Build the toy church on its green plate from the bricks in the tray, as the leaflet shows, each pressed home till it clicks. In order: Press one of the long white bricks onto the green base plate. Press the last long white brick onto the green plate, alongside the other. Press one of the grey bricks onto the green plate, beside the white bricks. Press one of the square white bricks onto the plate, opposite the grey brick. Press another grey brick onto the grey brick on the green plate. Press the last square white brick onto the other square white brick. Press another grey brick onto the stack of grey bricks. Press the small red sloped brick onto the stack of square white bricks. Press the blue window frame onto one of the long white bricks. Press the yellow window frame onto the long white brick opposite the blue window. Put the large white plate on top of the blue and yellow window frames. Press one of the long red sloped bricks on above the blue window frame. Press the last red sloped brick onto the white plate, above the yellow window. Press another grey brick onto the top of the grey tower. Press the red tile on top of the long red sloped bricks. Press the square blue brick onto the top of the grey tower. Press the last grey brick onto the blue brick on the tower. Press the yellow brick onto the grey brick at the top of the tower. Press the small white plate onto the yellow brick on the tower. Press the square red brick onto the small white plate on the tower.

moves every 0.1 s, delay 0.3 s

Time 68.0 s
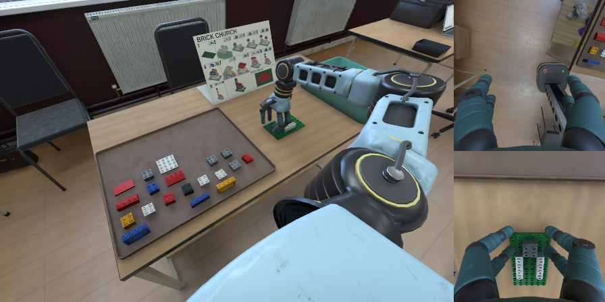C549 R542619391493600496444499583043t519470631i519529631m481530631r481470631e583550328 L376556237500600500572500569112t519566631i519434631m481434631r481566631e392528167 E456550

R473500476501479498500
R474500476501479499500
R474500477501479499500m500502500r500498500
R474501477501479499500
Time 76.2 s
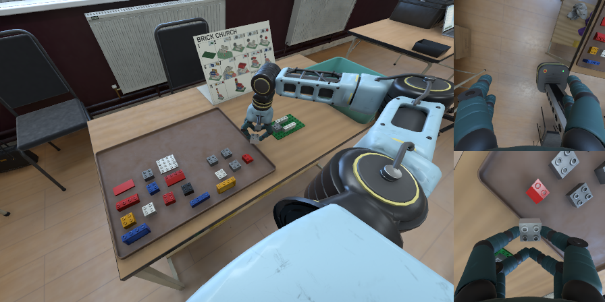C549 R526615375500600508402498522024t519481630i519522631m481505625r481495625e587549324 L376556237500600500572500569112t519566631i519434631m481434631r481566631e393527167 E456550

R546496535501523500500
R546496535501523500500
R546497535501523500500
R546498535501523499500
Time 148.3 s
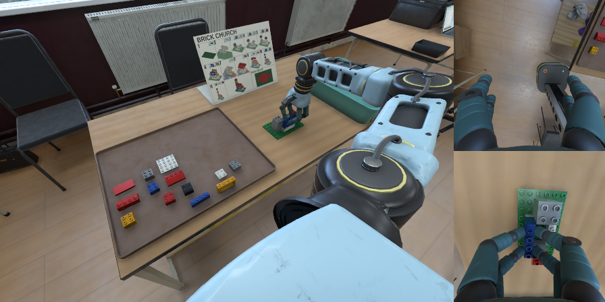C549 R564619399499600505440496580009t518488629i519514630m481511631r481486630e586548326 L376556237500600500572500569112t519566631i519434631m481434631r481566631e392527167 E456550

Rt500492501i500506500m500509500r500493501
Rt500495501i500504500m500506500r500496501
Rr500499501
Ri500501501
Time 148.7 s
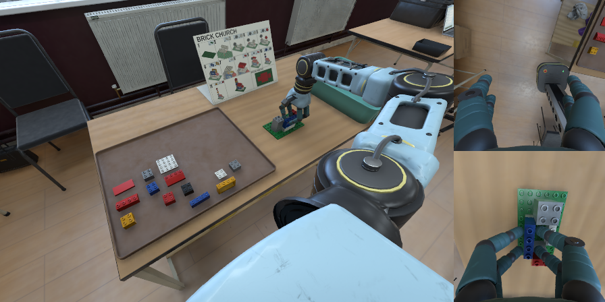C549 R564619399499600504440496580020t518483630i519518630m481517631r481480630e586548325 L376556237500600500572500569112t519566631i519434631m481434631r481566631e392527166 E456550

hold
R500494499t501495500i500505500m500505500r500496500
R500484498i500505500
R495474492i500504500
R486468483
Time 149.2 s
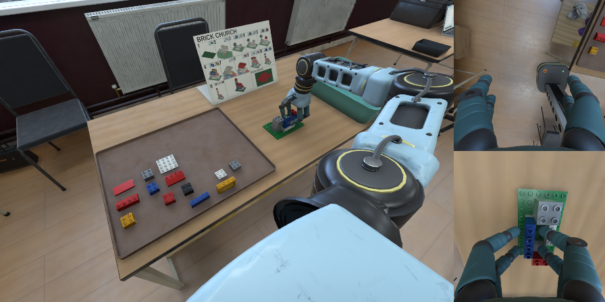C549 R564619399499600504440496580027t518479631i519522631m481522631r481478631e586548325 L376556237500600500572500569112t519566631i519434631m481434631r481566631e392527167 E456550

R475471472e512499487
R465480462499501500500e513500486
R459490454498502500500
R455499450498503500500
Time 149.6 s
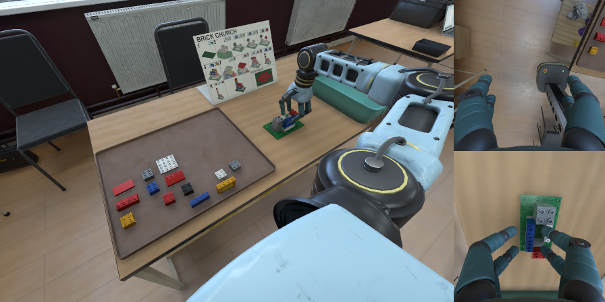C549 R561610396499600505440496580036t519474631i519526631m481526631r481474631e588547322 L376556237500600500572500569112t519566631i519434631m481434631r481566631e392527166 E456550

R454504448
R454506448498503501500
R454506448498503501500
R454507448498503501500
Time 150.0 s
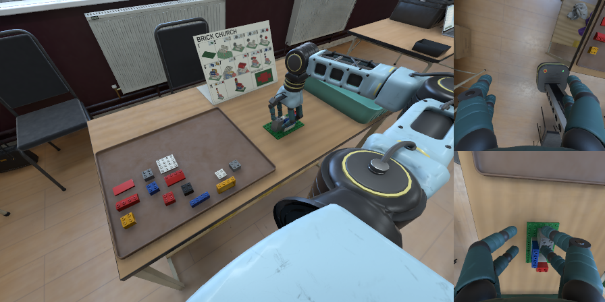C549 R547607381500600504442497581036t519474631i519526631m481526631r481474631e592546318 L376556237500600500572500569112t519566631i519434631m481434631r481566631e392527167 E456550

R454507448
R453507448498502501500
R453507448497503501500
R454507448
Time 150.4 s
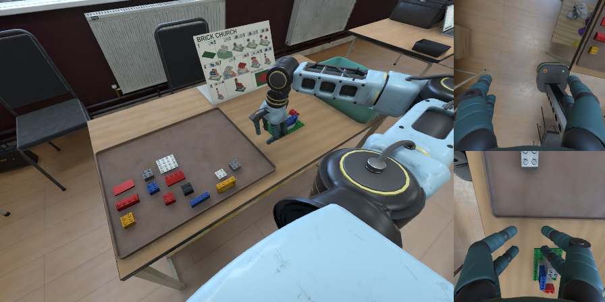C549 R529610362500600503445497583036t519474631i519526631m481526631r481474631e592546318 L376556237500600500572500569112t519566631i519434631m481434631r481566631e392527167 E456550

R455506449498503500500
R455506450
R458506453498502501500
R464505458
